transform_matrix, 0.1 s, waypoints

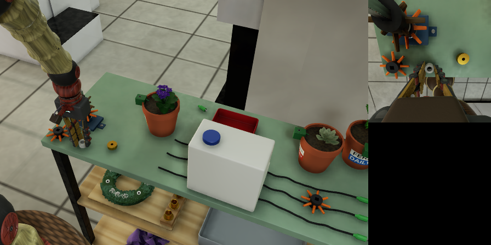R 478 225 28, -1 0 -100, 17 -98 0, 25. Base. Camera -65 -453 914, 62 34 -70, 49 -87 1
matrix: 0.985 0.173 -0.006 0.478 0.173 -0.985 -0.002 0.225 -0.006 0.001 -1.000 0.028; gripper: 0.025
base: 0.000 0.000 0.000

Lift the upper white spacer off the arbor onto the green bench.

matrix: 0.985 0.173 -0.007 0.479 0.173 -0.985 -0.004 0.225 -0.008 0.003 -1.000 0.027; gripper: 0.048
base: 0.001 0.000 0.000
